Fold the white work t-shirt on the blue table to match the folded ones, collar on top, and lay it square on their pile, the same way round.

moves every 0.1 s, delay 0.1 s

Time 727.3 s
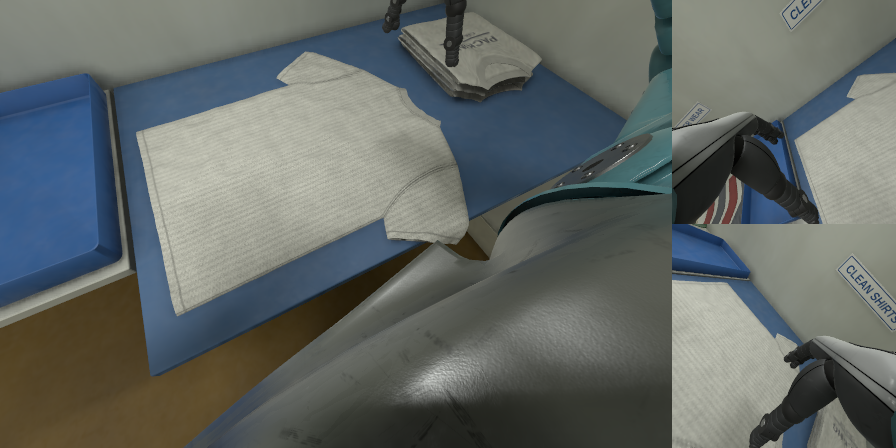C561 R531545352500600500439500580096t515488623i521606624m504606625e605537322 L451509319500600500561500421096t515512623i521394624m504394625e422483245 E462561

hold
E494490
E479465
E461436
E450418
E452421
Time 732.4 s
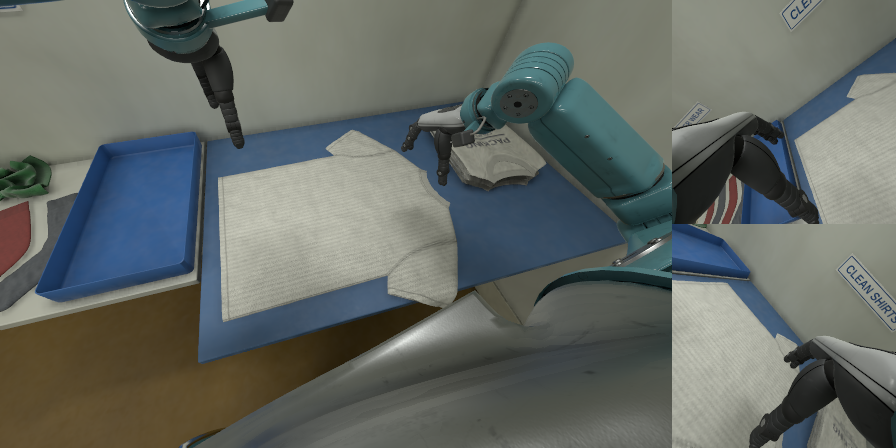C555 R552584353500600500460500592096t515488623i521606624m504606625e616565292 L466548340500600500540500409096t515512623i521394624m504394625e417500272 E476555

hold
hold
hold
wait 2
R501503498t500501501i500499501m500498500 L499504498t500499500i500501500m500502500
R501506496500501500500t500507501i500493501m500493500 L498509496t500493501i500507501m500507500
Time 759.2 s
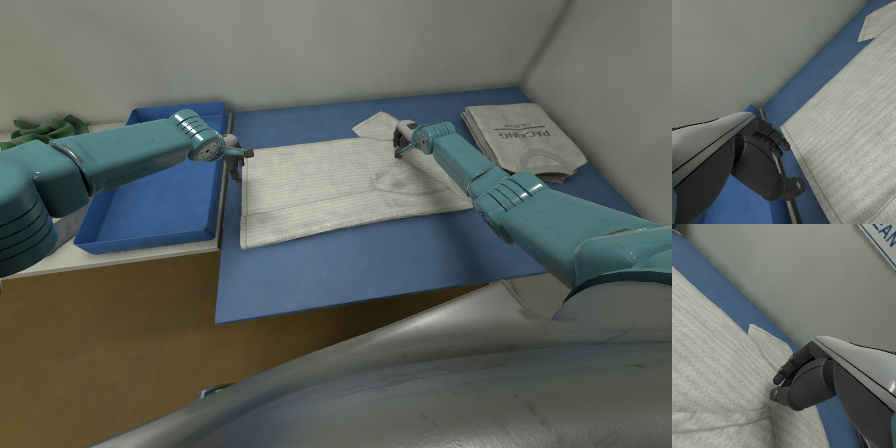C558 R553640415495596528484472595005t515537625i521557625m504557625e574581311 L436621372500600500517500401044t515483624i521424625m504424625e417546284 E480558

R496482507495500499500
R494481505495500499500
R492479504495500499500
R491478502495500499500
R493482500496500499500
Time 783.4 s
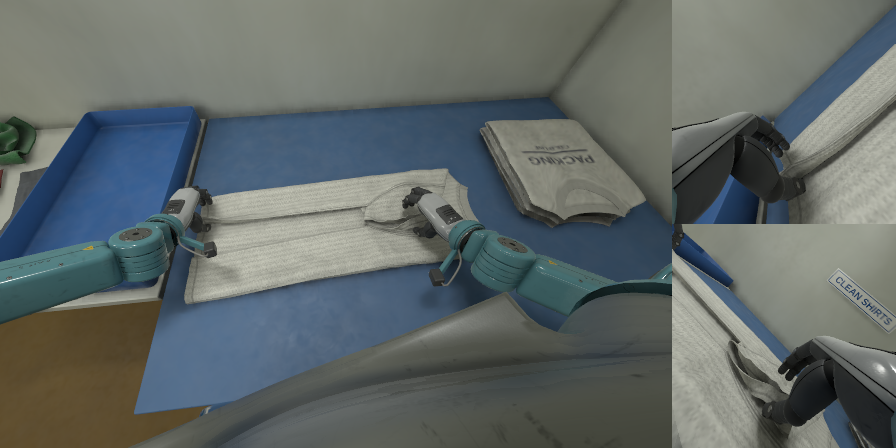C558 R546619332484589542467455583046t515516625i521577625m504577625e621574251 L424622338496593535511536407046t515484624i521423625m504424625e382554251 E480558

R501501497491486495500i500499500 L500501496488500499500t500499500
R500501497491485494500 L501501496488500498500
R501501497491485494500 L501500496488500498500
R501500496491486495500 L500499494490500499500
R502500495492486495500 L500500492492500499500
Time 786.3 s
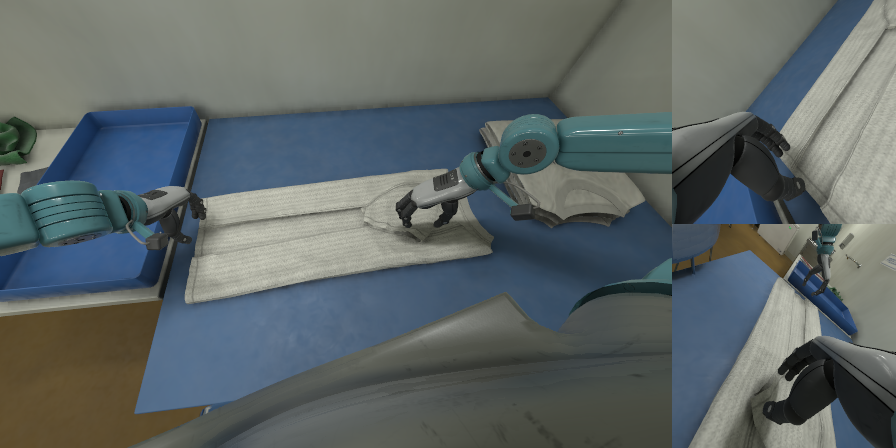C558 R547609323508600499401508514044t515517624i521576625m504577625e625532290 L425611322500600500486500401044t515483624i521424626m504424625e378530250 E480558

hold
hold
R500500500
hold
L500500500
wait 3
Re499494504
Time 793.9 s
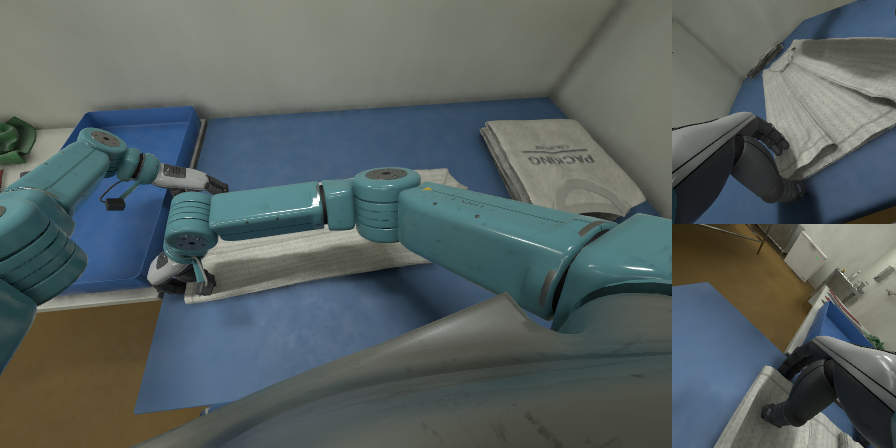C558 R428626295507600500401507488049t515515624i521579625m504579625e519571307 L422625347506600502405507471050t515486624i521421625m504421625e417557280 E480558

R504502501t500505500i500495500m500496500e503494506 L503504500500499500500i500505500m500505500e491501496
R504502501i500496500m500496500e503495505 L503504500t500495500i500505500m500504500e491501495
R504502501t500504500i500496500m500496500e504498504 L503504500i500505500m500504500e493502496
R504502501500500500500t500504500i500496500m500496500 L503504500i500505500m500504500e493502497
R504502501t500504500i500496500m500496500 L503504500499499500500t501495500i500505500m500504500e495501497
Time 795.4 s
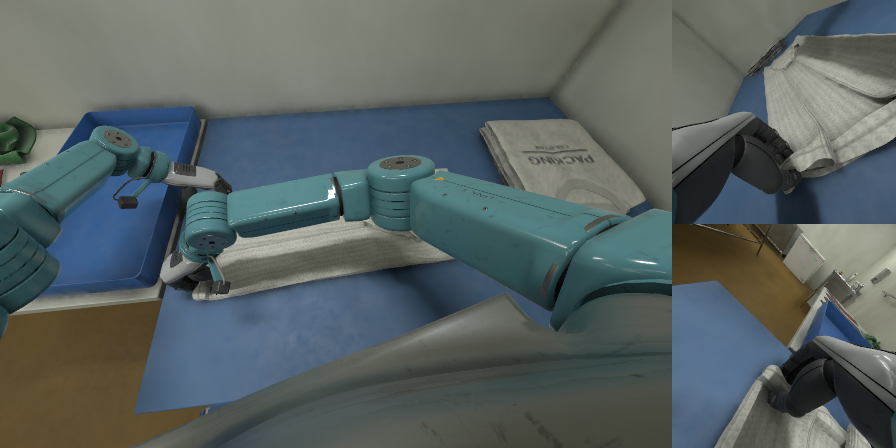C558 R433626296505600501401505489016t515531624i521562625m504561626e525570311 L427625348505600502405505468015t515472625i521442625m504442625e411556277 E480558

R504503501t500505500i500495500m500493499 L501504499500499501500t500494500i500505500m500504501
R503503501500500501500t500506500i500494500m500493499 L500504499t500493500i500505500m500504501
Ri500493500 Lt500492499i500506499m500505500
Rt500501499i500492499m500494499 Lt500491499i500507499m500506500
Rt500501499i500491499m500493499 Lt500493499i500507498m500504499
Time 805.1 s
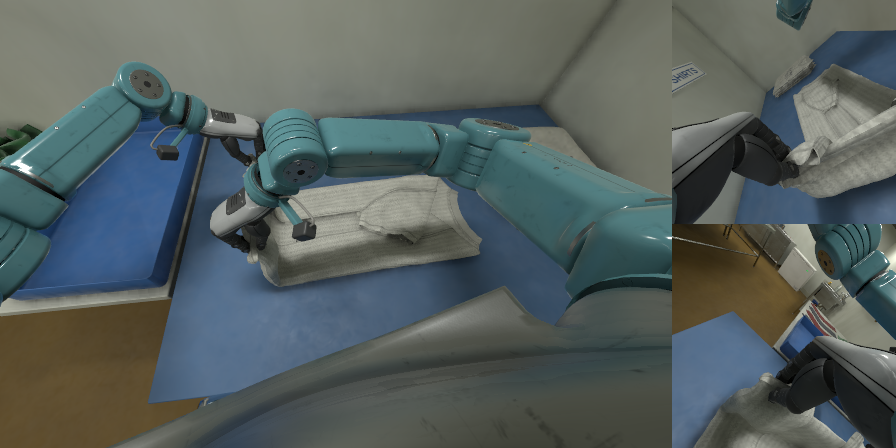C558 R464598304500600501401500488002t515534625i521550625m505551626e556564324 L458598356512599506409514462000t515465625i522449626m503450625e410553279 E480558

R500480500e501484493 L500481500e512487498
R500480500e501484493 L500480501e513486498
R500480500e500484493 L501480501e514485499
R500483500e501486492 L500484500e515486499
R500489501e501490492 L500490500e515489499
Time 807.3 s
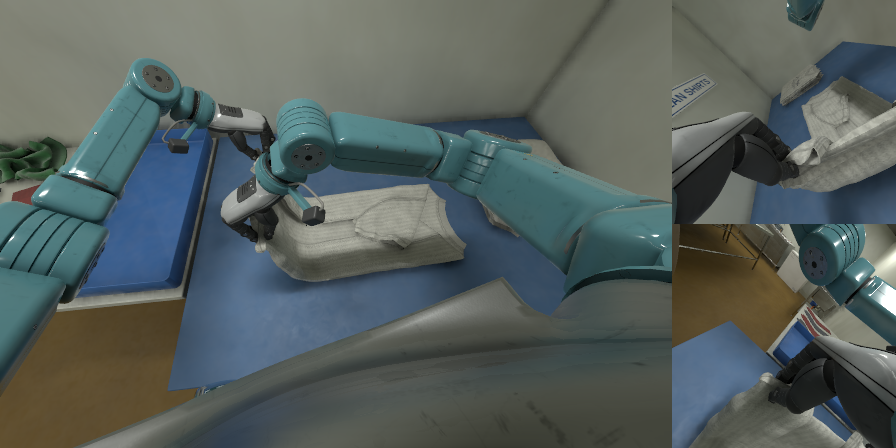C558 R466598309500600500401500488002t515534625i521550625m505551626e559568323 L460598361515599506409516462000t515464625i522449626m503450625e421560282 E480558

R530488505 L530488504502499496500
R531490505 L531490504502500495500
R532492505 L531491505502500495500t505458478e513496504
R532494505 L532494505502500495500e510494505
R532495505 L533495505502500495500e510492505
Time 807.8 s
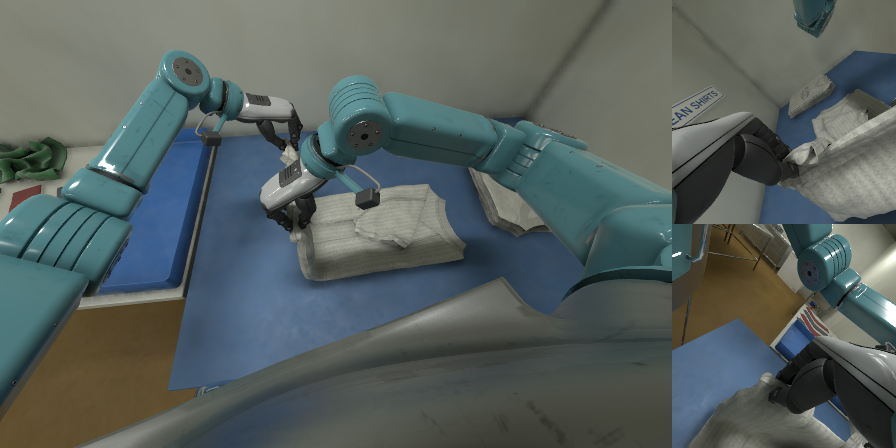C558 R482593312500600500401500488002t515534625i521550625m505551626e575564322 L477593363523597510411525462000t515464625i522449626m503450625e427560284 E480558

R532496505 L532496505502500496500e512492505
R533496506 L533496505502500496500e514491506
R533497506 L533497505502500496500e516491506
R533497505 L533497505502500495500e519491505
R531498505 L530498505502500496500e520491504
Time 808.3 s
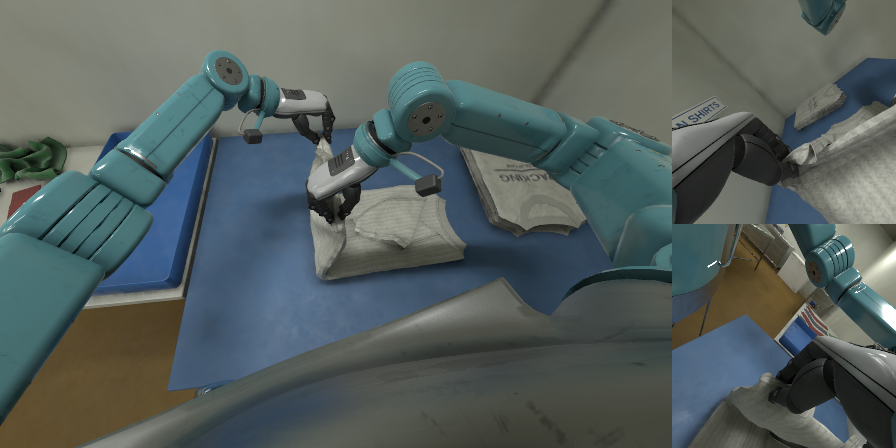C558 R502590315500600500401500488002t515534625i521550625m505551626e593560317 L497590366531594513413534463000t515464625i522449626m503450625e435555287 E480558

R528499504 L527499504502500497500e521492503
R521500503 L521499504502500497500e518494502
R515499503 L515499503
L507500502
R502500500
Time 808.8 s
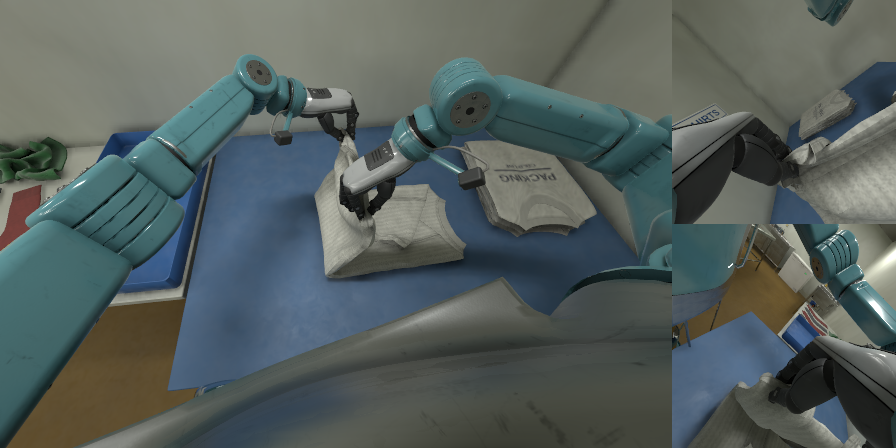C558 R514590317500600500401500488002t515534625i521550625m505551626e606554309 L509590368536592515415539464000t515464625i522449626m503450625e445551289 E480558

hold
R500500500
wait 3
R500500500500500501500
hold
hold
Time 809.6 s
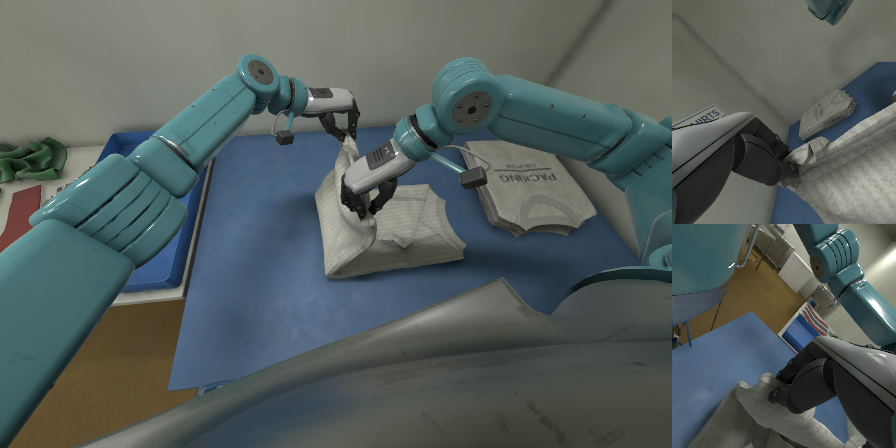C558 R514590317500600500401500488002t515534625i521550625m505551626e607554309 L509590369536592515415539464000t515464625i522449626m503450625e446551289 E480558

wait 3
R499500500 L499500500
R498500500500499500500 L497500500500499499500 B500500498
R497500500 L496500499 B500499497
R497500499500499500500 L495500499500499500500 B500499496
R496500499500499500500 L494500499 B501499495
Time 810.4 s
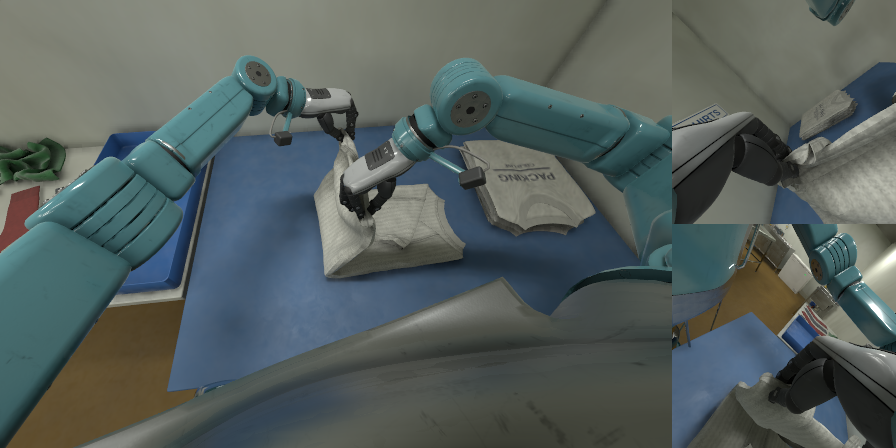C558 R513590317500600500401500487002t515534625i521550625m505551626e606554309 L508590368536592516416540463000t515464625i522449626m503450625e444552289 E480558

R495500499500499500500 L492500499500499500500 B501498494
R493500500500498500500 L491500499500498500500 B500498493
R493500500500498500500 L490500499 B500498492
R492500498500498500500 L489500498500498500500 B501498490
R491500498500498500500 L487500498500498500500 B501497489
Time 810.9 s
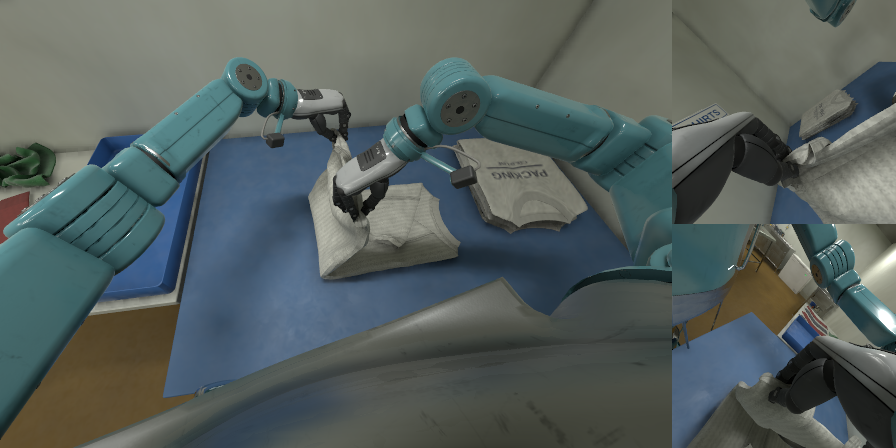C558 R510590316500600500401500485002t515534625i521550625m505551626e603556312 L503590368536592517417539461000t515464625i522449626m503450625e438553288 E480558

R490500499500498500500 L485500498500498500500 B501497489
R489500498500497500500 L485499497500498500500 B501497488
R488500497500497500500 L483500496500497500500 B501496486
R487500498500497500500 L482501496500497500500e478501495 B501496485
R487500498500497500500 L482500497500497500500 B501496485
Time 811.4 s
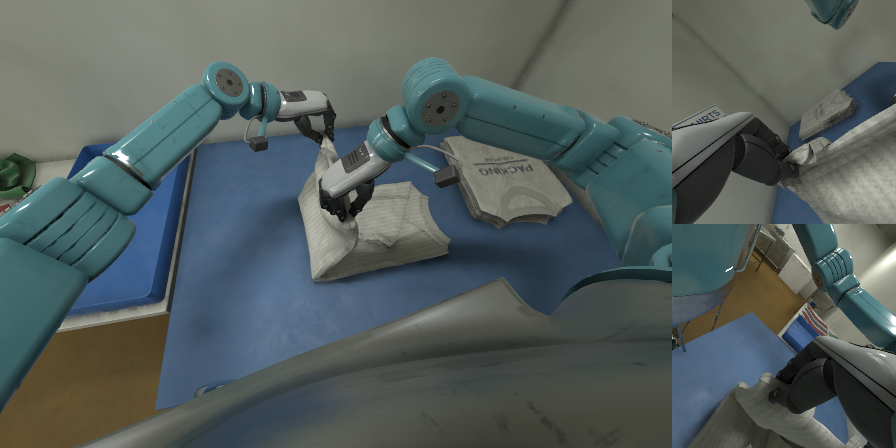C558 R505590315500600499402500480002t515534625i521550625m505551626e597558315 L495590367535592518418539458000t515464625i522449626m503450625e428556286 E480558

R486499497500497500500 L480499496500497500500 B501496484
R485499496500496500500 L479499495500496499500 B501496483
R485500496500496500500 L478500494500496499500 B502495482
R485500496500496500500 L478501494500497500500 B502495482
R484500496500496500500 L477500494500496500500 B501495481
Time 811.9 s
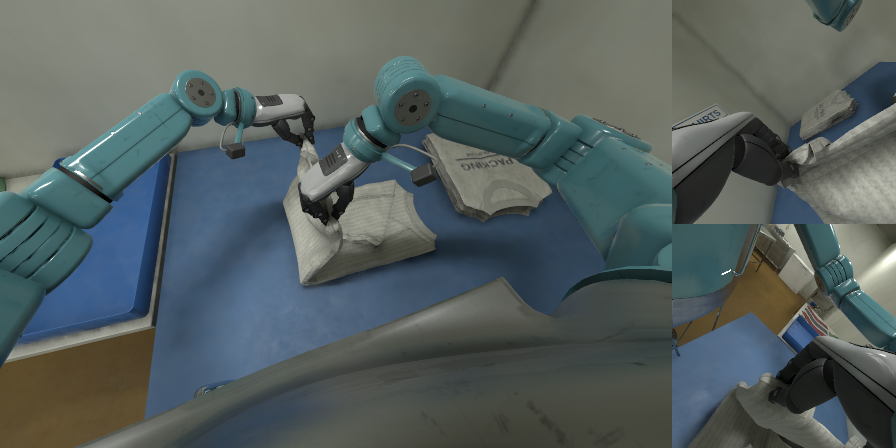C558 R497590314500600499403500474002t515534625i521550625m505551626e588560319 L484589364534592521422540452000t515464625i522449626m503450625e416557282 E480558

R483500494500496500500 L476500493500496500500 B501495480
R482500493500496500500 L475500491500496500500 B502495479
R482500494500496500500 L475500492499496500500e478497487 B502494479
R482500495500496500500 L474500492499496500500 B501494478
R482500493500495500500 L474500490500495500500 B501494478
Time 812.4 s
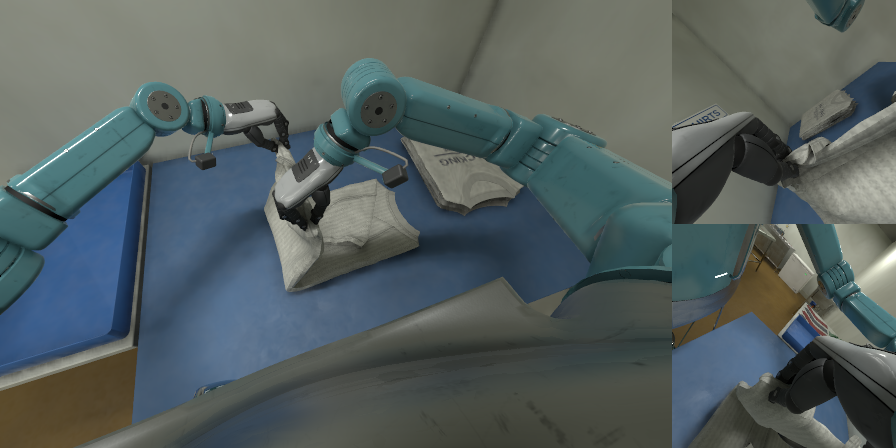C558 R488590311500600499405500467002t515534625i521550625m505551626e578562322 L472590361532592523425540447000t515464625i522449626m503450625e405557276 E480558

R482500492500495500500 L474500488500495500500 B502494477
R481499492500495501500 L473500489500495500500 B502494477
R481500493500495501500 L473500490500496500500 B502494477
R481500491500495500500 L473500488500496500500 B502494476
R481500490500495500500 L473500486500495500500 B501494476
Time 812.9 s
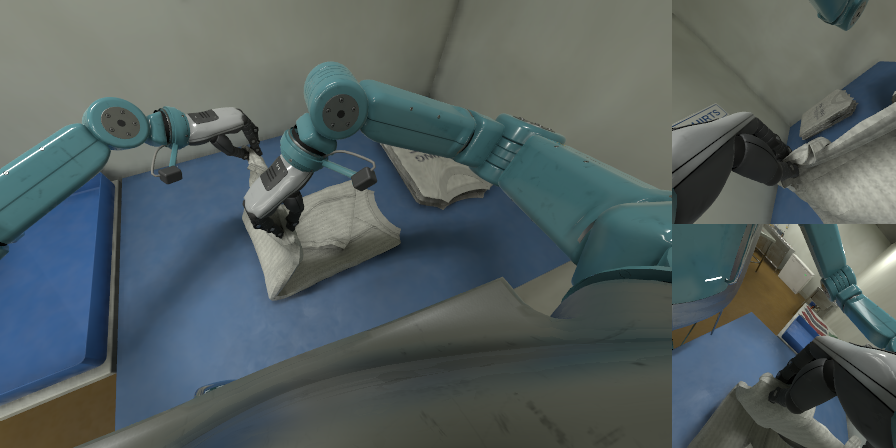C558 R477590307500600499409499458002t515534625i521550625m505551626e566563324 L457590355530592526430539440000t515464625i522449626m503450625e393557265 E480558

R481500491500495500500 L473500486500495500500e481495479 B501494476
R481500490500495500500 L473500486500495500500 B502494476
R481500489500495500500 L473500486500495500500 B502493475
R481500490500495500500 L473501485499495500500 B502493475
R482499489501495500500 L474500484500495500500 B502494476
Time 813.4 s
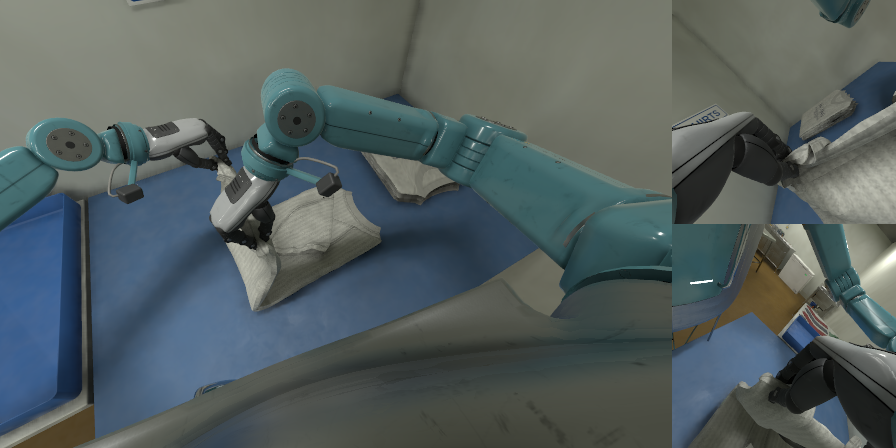C558 R468590302500600499413500451002t515534625i521550625m505551626e555563325 L443590348527592529436540435000t515464625i522449626m503450625e384556255 E480558

R482500488501495500500 L474499483500495500500 B502494476
R482500488500495500500 L474500483500495500500 B502494476
R483500489500495501500 L476500483500495500500 B502494476
R483500488500496501500 L476500483500495500500 B501493476
R483500487500496500500 L476500483500496500500e490492476 B501493476
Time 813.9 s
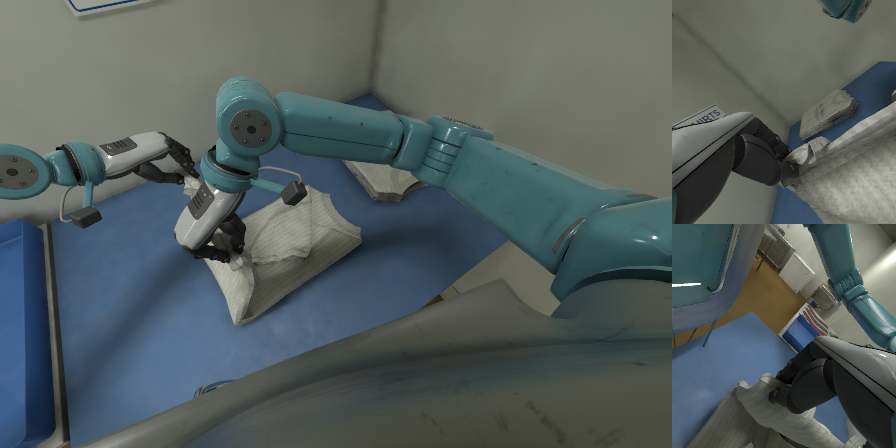C558 R457590296500600500419500442002t515534625i521550625m505551626e542563323 L428590338524592531443540428000t515464625i522449626m503450625e376554240 E480558

R484500487500495500500 L477499482500496500500 B502494477
R484500488500495500500 L478500482500495500500 B502495477
R484499488500495500500 L478501483499495499500 B502494478
R485499487500495500500 L479500482500496499500 B501494478
R487500487500496500500 L481499482500496500500 B501494479
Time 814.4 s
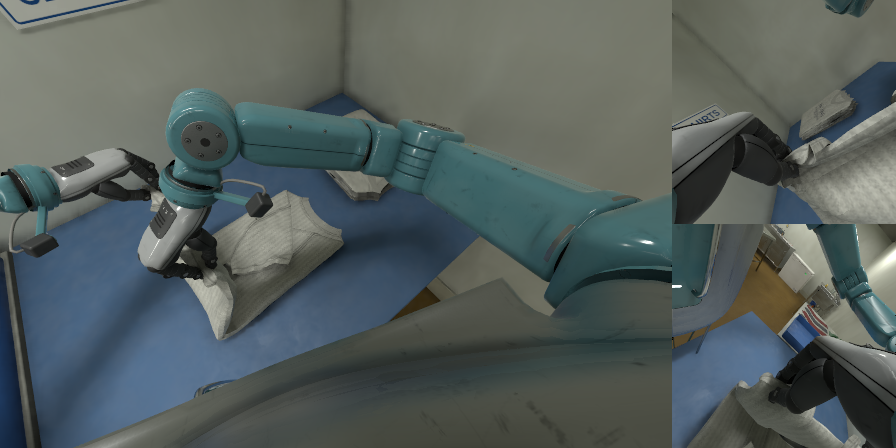C558 R449590290500600500423500436002t515534625i521550625m505551626e532562320 L416590330522592533449540424000t515464625i522449626m503450625e372551229 E480558

R487500487500496500500 L481500482500496500500 B502495479
R487500488500496501500 L481500483500496500500 B502495480
R487500488500496500500 L482501484500496500500 B501495480
R488500488500496500500 L484500483500496500500 B501495481
R489499488500496500500 L485499483500496500500 B501495482
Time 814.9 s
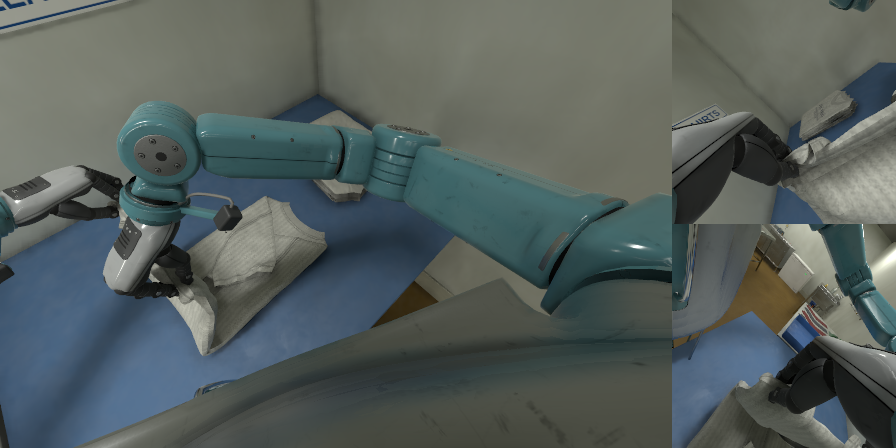C558 R441590282500600500429500429002t515534625i521550625m505551626e522561317 L405590320519592535456540420000t515464625i522449626m503450625e370547215 E480558

R490500489500496500500 L485500485499496500500 B501495483
R490500490500497500500 L486501486499497500500 B502496484
R491500490500497500500 L487500485500497500500 B502496485
R491500490500497501500 L488500486500497500500 B501496485
R492500491500497501500 L489500487500497500500 B501497486
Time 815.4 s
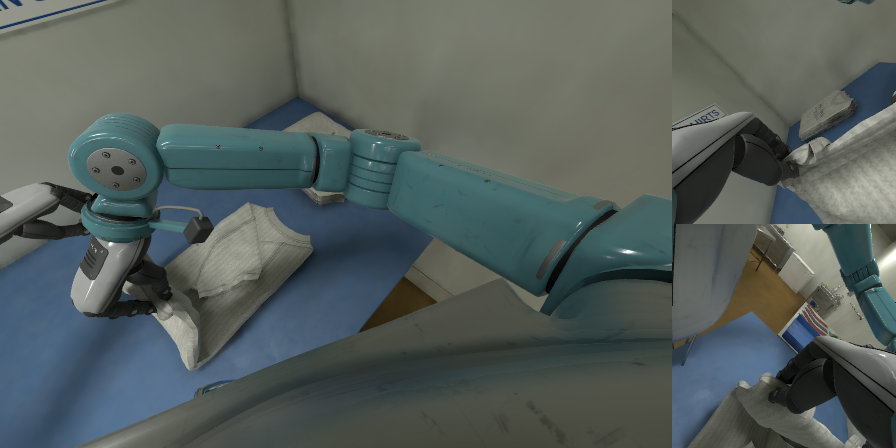C558 R436590277500600500434500425002t515534625i521550625m505551626e516559313 L397590312517592535461539417000t515464625i522449626m503450625e369542206 E480558

R493500491500498500500 L490500488500498500500 B501497487
R493500492500498500500 L490500489500498500500 B501497488
R494500493500498500500 L491500490500498500500 B501497489
R495500494500498500500 L493499490500498500500 B500497490
R496500493500498500500 L494500491500498500500 B500498492
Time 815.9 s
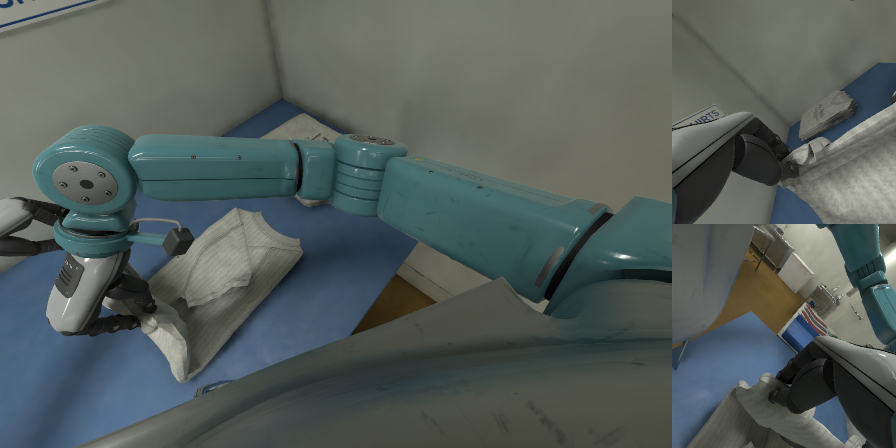C558 R431590272500600499438500422002t515534625i521550625m505551626e511559309 L391590305515592536465539415000t515464625i522449626m503450625e370537199 E480558

R496500494500498500500 L494500492500498500500 B501498493
R496500495 L494500494 B501498493
R497499497500499500500 L496500496500499500500 B500499494
R498499498 L497500496 B500499496
R498500497500499500500e498496500 L498500496 B500499497
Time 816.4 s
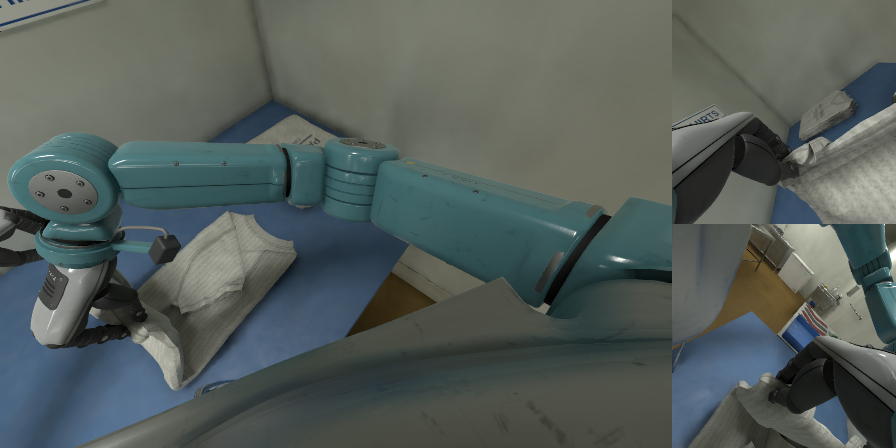C558 R429590269500600499440500420002t515534625i521550625m505551626e508558307 L388590301514592537468539414000t515464625i522449626m503450625e371534195 E480558

L498500498
L499500499
hold
R500500499 L500500500500499500500
hold
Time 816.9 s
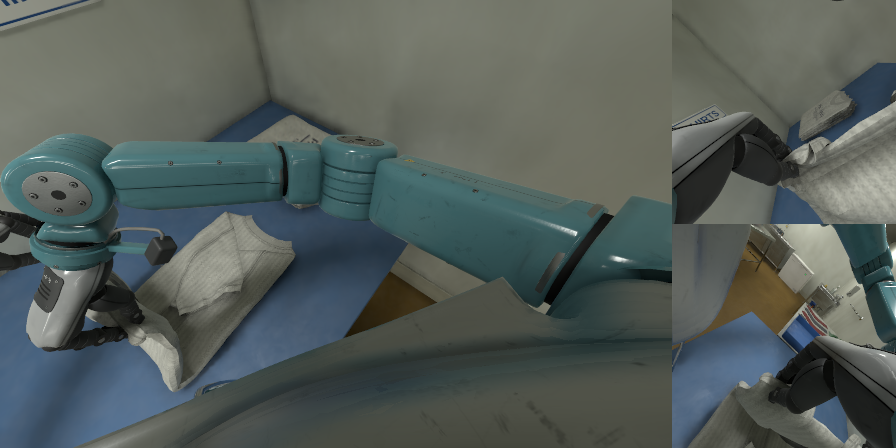C558 R429590269500600499441500419002t515534625i521550625m505551626e507557307 L387590300514592537468539414000t515464625i522449626m503450625e371533194 E480558

hold
hold
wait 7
E508500
E532500
E565500
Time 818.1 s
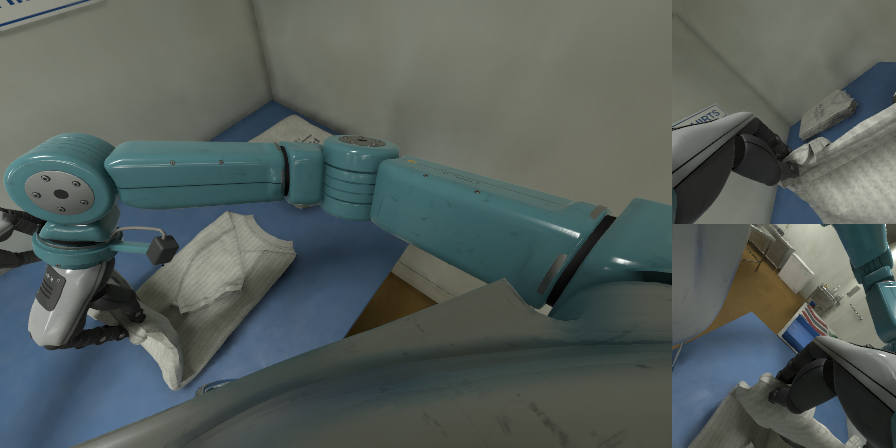C558 R429590270500600499439500421002t515534625i521550625m505551626e509557307 L389590302514592537467539414000t515464625i522449626m503450625e370533197 E481558

E592500
E602500
E591500
E562500
hold
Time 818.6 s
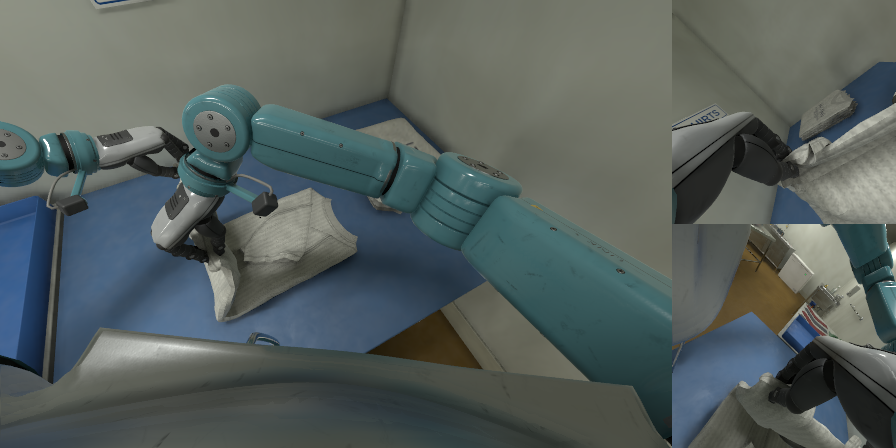C558 R453590298500600499410500456002t515534625i521550625m505551626e540557296 L431590346529592527432539438000t515464625i522449626m503450625e367533260 E508558

hold
hold
hold
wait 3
R504501502 L505501502499500501500
R509502504500500501500e511498503 L510502504498501502500
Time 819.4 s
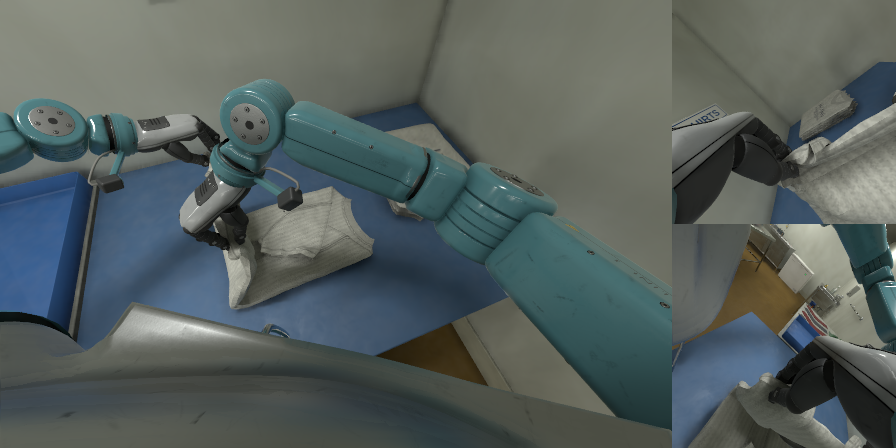C558 R457590302500600499407500463002t515534625i521550625m505551626e545557293 L439590350531592524427539443000t515464625i522449626m503450625e369533269 E512558

R515503507e518495505 L515503507497501504500
R519505509499501502500e522493506 L519504509496501505500
R523507511499501502500e528493505 L524506511495501507500
R527509513499501502500e531492504 L527509513495501508500
R529511513499501503500e532492503 L529511515494500509500
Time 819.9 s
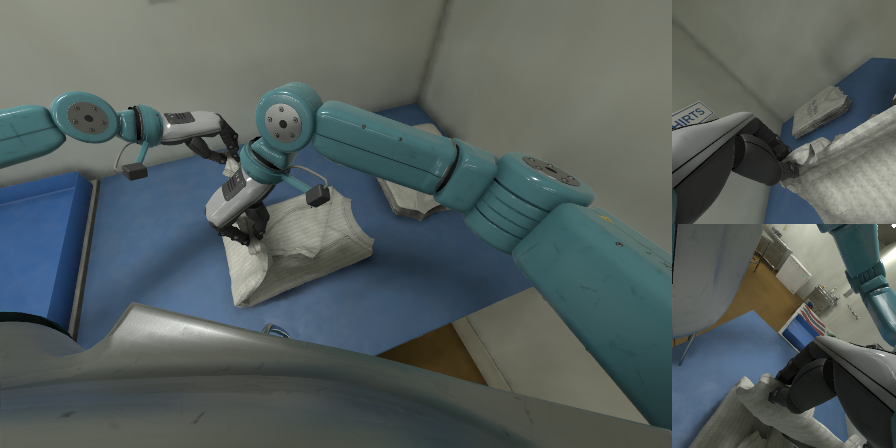C558 R466592305497600499407497464002t515534625i521550625m505551626e555554295 L448592354524595518424530443000t515464625i522449626m503450625e373541278 E512558

R529513514499501503500e530497500 L530512515494501509500
R528514513499501503500e526506496 L529513514494501509500
R528515512499501503500m500484491e523511494 L528515513494501509500
R527516512498501503500 L528517512494501508500
R526518512498501503500 L528518512495501506500
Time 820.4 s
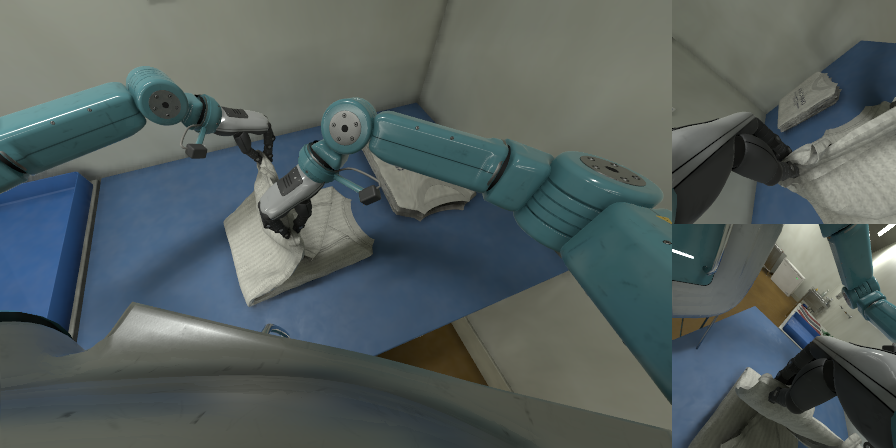C558 R481599312492600497406491466002t515534625i521550625m505551626e570555294 L463599361508600506419510442000t515464625i522449626m503451625e387551296 E512558

R525521512499502502500m500484491 L526520512496501506500
R525522511499502502500 L525522512496501506500
R524524511499501503500 L525524511496501506500t505457478i496528485m502513493
R523526511499501503500t505541480 L524525511497501506500
R522526510499501503500 L522526510497501506500m502513493
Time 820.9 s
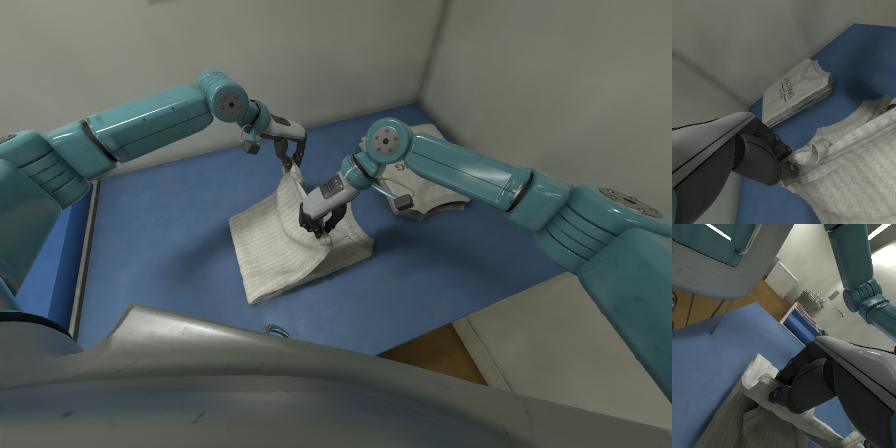C558 R494610318486599495406485469002t515534625i521550625m504551626e579563289 L477611367496600497418495443000t515464625i522449626m503451625e404558309 E512558

R521526509499501503500 L521526509496501506500
R519527508500501503500t505541479i497473485 L520527509497501505500t505457477
R518528508500502503500m501483490 L519527509498501504500
R517528508499502503500e500510494 L517527508498500503500
R515527507499501503500 L515527506498500503500
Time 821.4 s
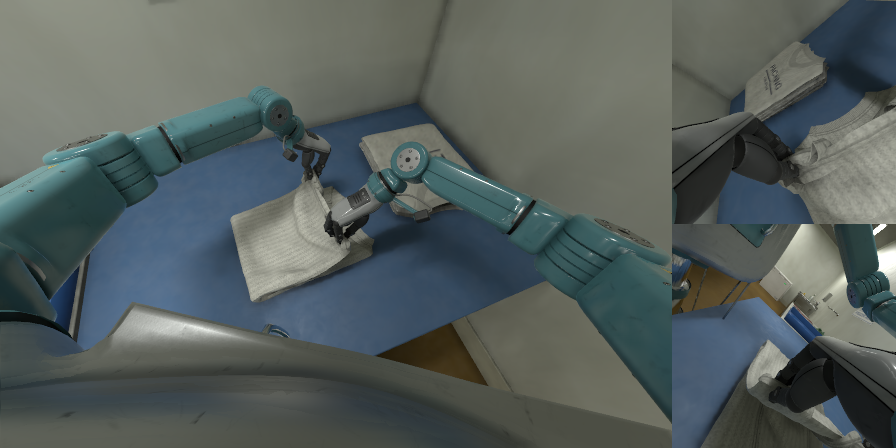C558 R505625323480598494407479471002t515534625i521550626m504552627e582571284 L487625372486599491418483446000t515464626i522449626m503451625e423563315 E512558

R512524505499501502500 L512525505499500503500
R509520504500501502500 L510520504499500502500
R507516503500501501500 L507515503499500502500
R504511502500501501500 L505511502
R502505501 L503506502
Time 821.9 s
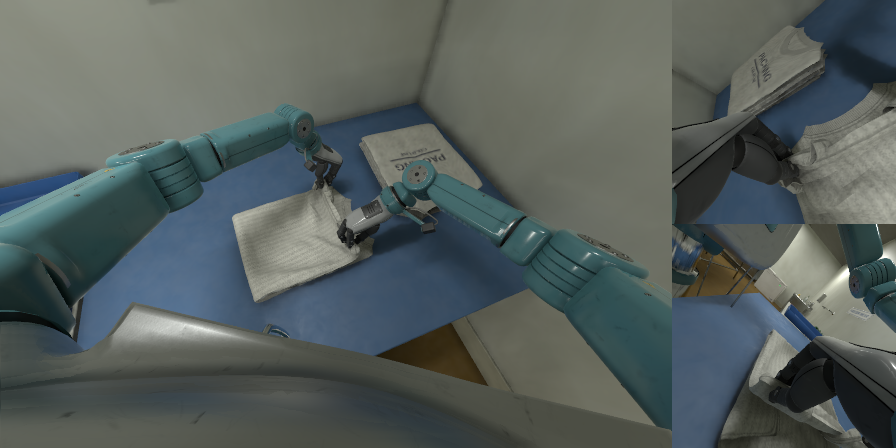C558 R511636325476597493407475473002t515534625i521550626m505552627e579576282 L493636374482598487419478446000t515464626i522449626m503451625e438567316 E512558

R501502500
hold
L500499500
hold
hold
hold
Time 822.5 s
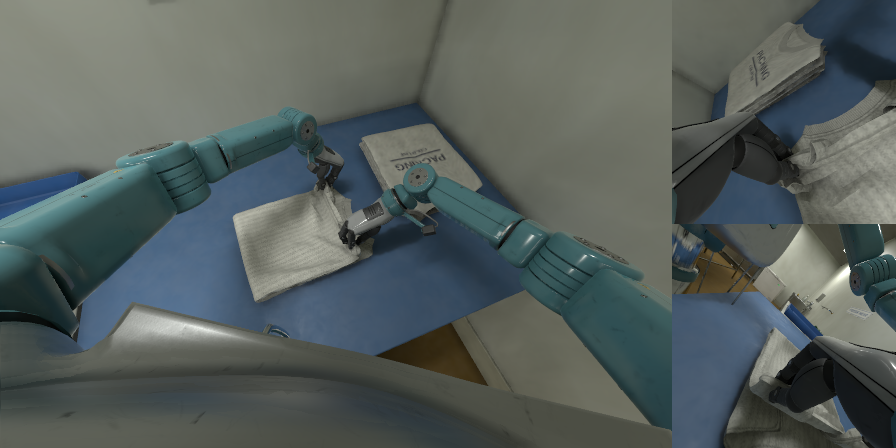C558 R512639326475597493407474474002t515534625i521550626m505552627e579576281 L494638375481597487419478446000t515464626i522449626m503451625e440567316 E512558

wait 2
R500502500 L500502500
R501504501499500501500 L501504500499500501500
R502507500499500502500 L502507501499500502500
R502509500499500502500 L502509501499500502500
R502510500500500502500 L502511501499500502500
R502510501500500502500 L502510501499500502500
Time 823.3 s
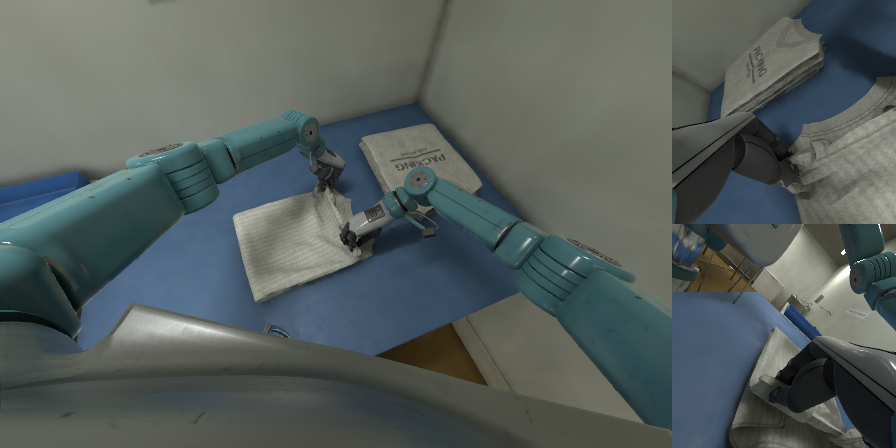C558 R512641326473596492407472475002t515534625i521550626m505552627e577578281 L495641375479597486419475447000t515464626i522449626m503451625e443567316 E512558

R502509501499500502500 L502508500
R501506500 L501505500499500501500
L500503500
hold
hold
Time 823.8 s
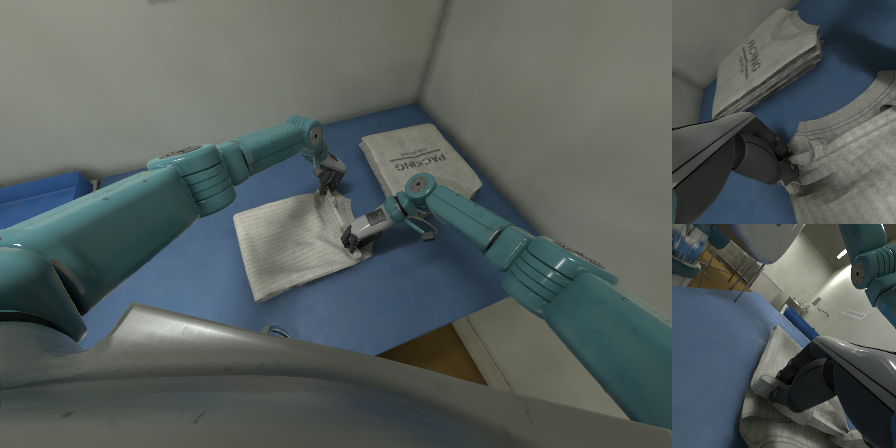C558 R513645326471595491408469475002t515534625i521550626m505552627e574579281 L495645375477596484420472447000t515464626i522449626m503451625e450568315 E512558

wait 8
Rt505537483i497477488m500486492 Lt504461480i497525487m501510494
R501500500501500499500t502515494i499497497m499503497 L500500500501500499500t502483492i499502498m501494499
R501500500501500497500t500486500i500524502m499521499 L501500501502500497500t500513499i500477502m500474501
R501500501501500495500t500475500i500529501m498531499 L502500501502499496500t500528499i500470500m501470501
R502500501502500494500t500469500i500532499m499529499 L502500501503499496500t500533500i499471499m502474500
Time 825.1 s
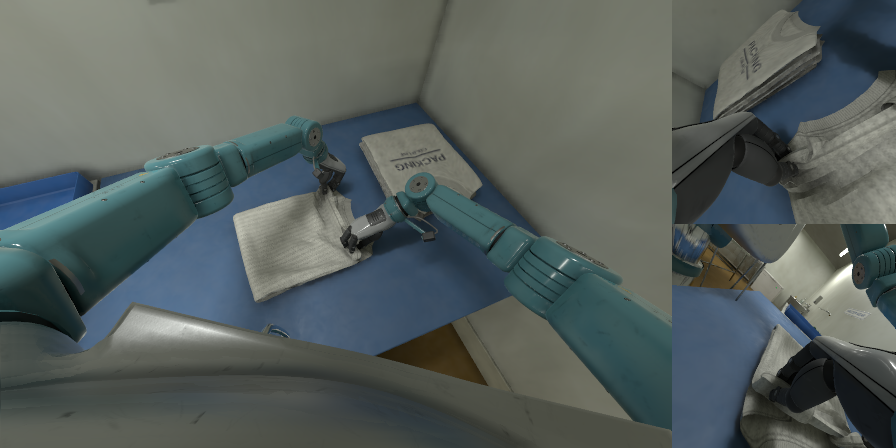C558 R513645326473596492408472475006t515536624i521555626m505558626e575579281 L495645375479597486419475447003t516462624i521445626m503443625e448568315 E512558

R503500501502500494500t500480500i500519498m500517499 L502500501503500496500t500522499i500481497m502484499
R503500501502500495500t500493499i500508498m500505499 L504500501502500496500t500507500i500493499
R503499502501500495500i500501500 L504500501502500497500m500497500
R504499502501500495500t500502500i500499500 L504500501503500497500
R505500502501500495500 L505500502503500496500t500499500
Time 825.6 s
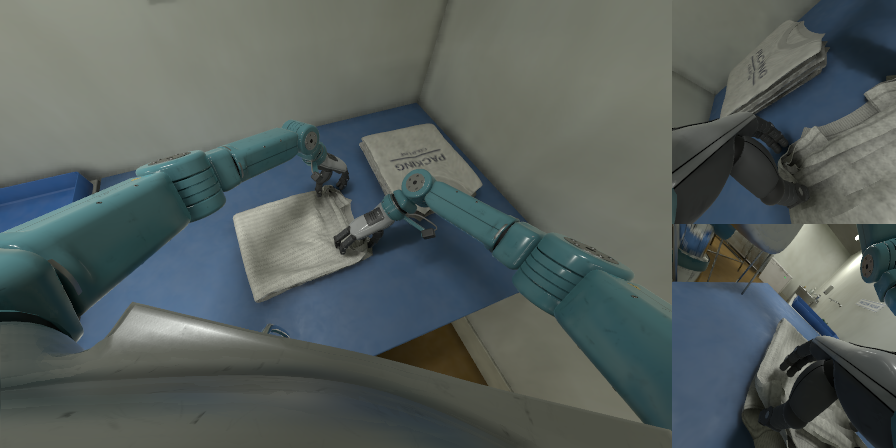C558 R515645327483598495405482474062t515508624i521585625m504585625e577577282 L497645376486598490418483445062t515492624i521415625m505416625e444570314 E512558

R507500503501501496500 L506500502502500496500
R508500504501502496500 L508500503502500497500
R510500504501502496500 L510500504502500497500
R512499504501501497500e508494502 L511500504502500497500
R513499505501501497500 L511500504502500497500
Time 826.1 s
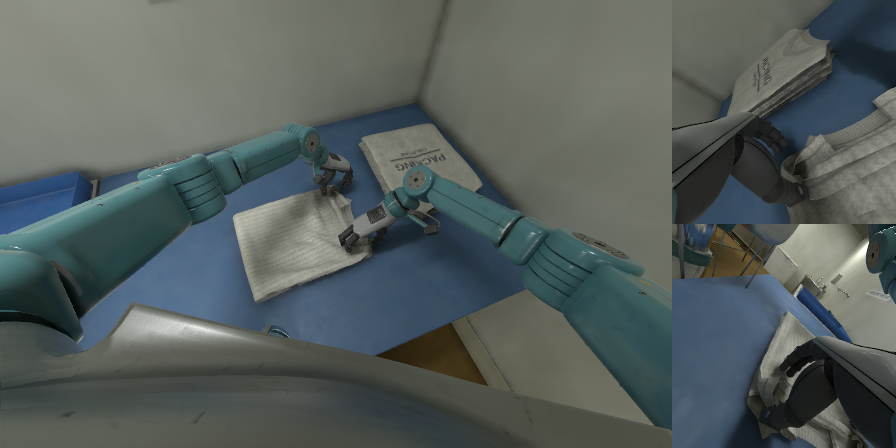C558 R519645329491600497403491476060t515509624i521584625m504585625e579575282 L501645378492600495417490445060t515491624i521416626m504416625e445571314 E512558

R512500505501502497500 L512499504502500497500
R511500505501502496500 L510499504502500497500
R510499504501502496500 L509499504502500497500
R507499503501502497500 L506500503502500497500
R504499502501502497500 L504499502502500498500
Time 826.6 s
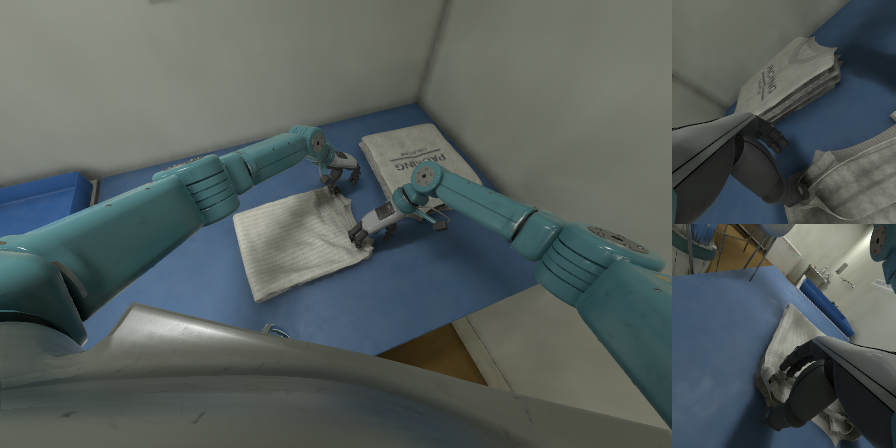C558 R526644331497600500402497478060t515509624i521584625m504585625e583573283 L507644380498600498417497444060t515491624i521416626m504416625e450571313 E512558

R502498501500505498500 L502498500
R501496500500509499500 L500496500
R500493499500511500500 L499493500
R499490499500510501500 L499490500
R499488499500510500500 L498488499e487494504
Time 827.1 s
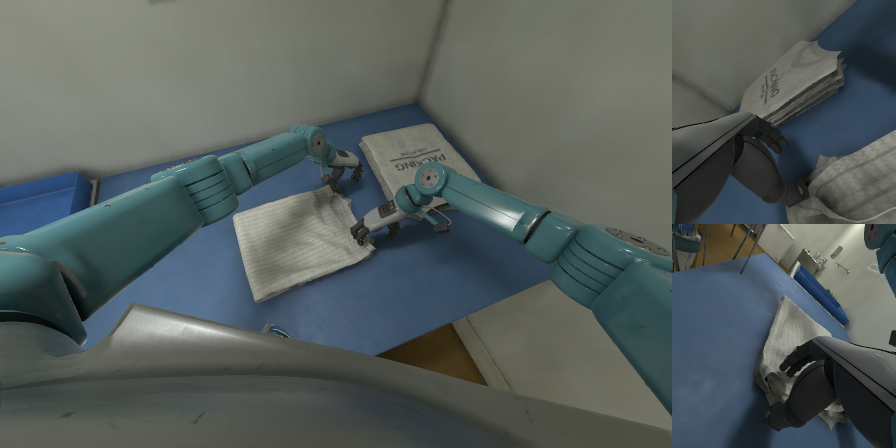C558 R527643332500600500400500490060t515509624i521584625m504585625e587572281 L508643380499600500417500444060t515491624i521416626m504416625e449571313 E512558

R498486499500511500500 L497486499
R497484499500511500500 L496484499
R496484498500510500500 L495484498
R496487498500507500500e509491500 L495487498
R497491498500505501500 L496491499
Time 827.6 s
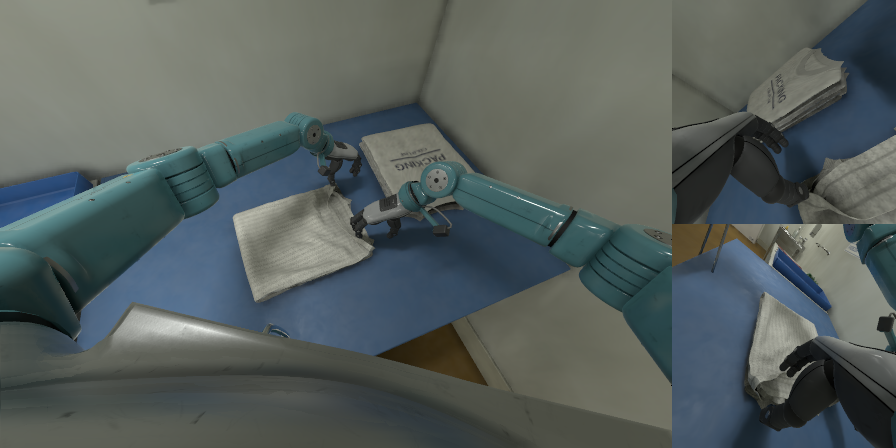C558 R526635331500600500401500510060t515509624i521584625m504585625e594569279 L507635380499600500417500444060t515491624i521416626m504416625e441569315 E512558

hold
hold
R499500500
hold
hold
